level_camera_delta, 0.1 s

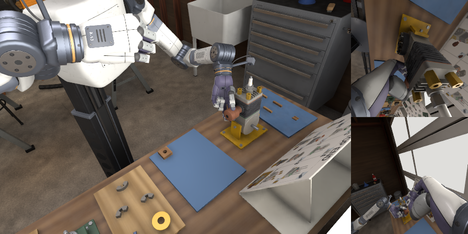R -78 182 444, 37 55 75, 92 -29 -25, 0, tips 21 45 81, 17 48 125, 6 44 75, -10 40 66, -22 39 59. L 136 521 583, 0 12 -99, 8 -99 -12, 34, tips 16 -22 124, 25 -71 125, 5 -71 125, -10 -43 56, -22 -42 51. Base. Camera 668, -7 67 74, 99 10 0

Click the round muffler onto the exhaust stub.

R539494512529502487500t500501501i500500500m500500500r500500500l500500500 L501500500500500500486t506453477i496529489m500524490r500500500l500500500 B500500500
